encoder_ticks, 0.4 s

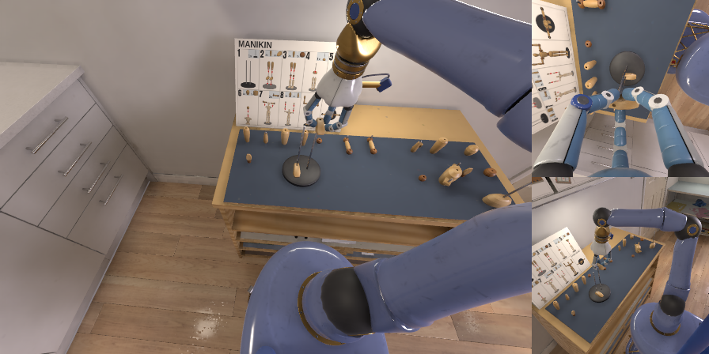R joints -100 -26 -69 99 -27 82 -124, 436 45 231, 16 4 -99, -91 39 -13, 16, tips 0 -10 146, 10 6 146, -23 13 147. Torso joints 370. Base. Camera 12 157 583, 57 5 -82, 9 -100 0
909,1755,1263,3170,1740,2985,637,16,0,-10,146,10,6,146,-23,13,147,370,0,0,2048

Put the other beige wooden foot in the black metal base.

912,1755,1258,3197,1733,2961,642,1,0,-9,146,8,7,146,-19,10,145,370,0,0,2048
